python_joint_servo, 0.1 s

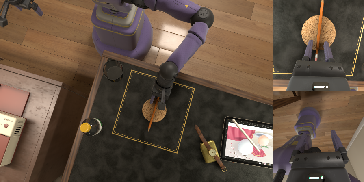R joints 16 128 35 114 -41 99 -139, 290 -213 171, 0 0 -100, 0 -100 0, 68. L joints -21 102 38 106 82 -54 -151, 465 330 21, 58 0 -81, 0 -100 0, 31. Torso joints 101. Camera 559 273 961, -12 -4 -99, -29 96 0
right.servo_j([0.278, 2.239, 0.608, 1.994, -0.716, 1.720, -2.431])
right.gripper.move(0.068)
left.servo_j([-0.371, 1.774, 0.656, 1.854, 1.440, -0.949, -2.644])
left.gripper.move(0.031)
torso.move(0.101)

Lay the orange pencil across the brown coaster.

left.servo_j([-0.367, 1.772, 0.657, 1.856, 1.440, -0.954, -2.645])
